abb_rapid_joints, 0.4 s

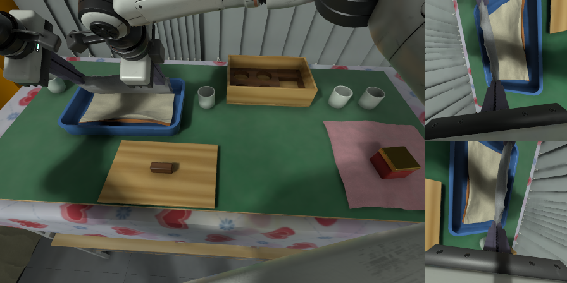R joints 107 -3 -111 71 80 -74 0, 611 21 124, 52 -13 -84, 82 -20 54, 2. L joints 90 44 -86 85 74 -65 -59, 660 225 124, 52 -12 -85, -82 20 -53, 2. Torso joints 397. Base. Head -12 53. Camera 142 -16 458, 58 -13 -80, -22 -98 0
T_ROB_R: MoveAbsJ [107.1,-2.8,-111.1,70.7,80.4,-73.9,-0.1], vmax, fine, tool0;
T_ROB_R: g_MoveTo 2.5;
T_ROB_L: MoveAbsJ [90.0,43.6,-86.3,85.2,73.6,-65.4,-59.2], vmax, fine, tool0;
T_ROB_L: g_MoveTo 2.4;
Set_torso [397.2];
Set_base [0.0,0.0,0.0];
Set_head [-12.4,53.3];

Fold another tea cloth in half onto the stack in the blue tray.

T_ROB_R: MoveAbsJ [106.3,-2.4,-111.2,75.0,79.6,-74.3,4.0], vmax, fine, tool0;
T_ROB_R: g_MoveTo 1.9;
T_ROB_L: MoveAbsJ [88.5,46.6,-86.8,90.2,72.6,-65.5,-57.0], vmax, fine, tool0;
T_ROB_L: g_MoveTo 2.1;
Set_base [0.1,0.1,0.0];
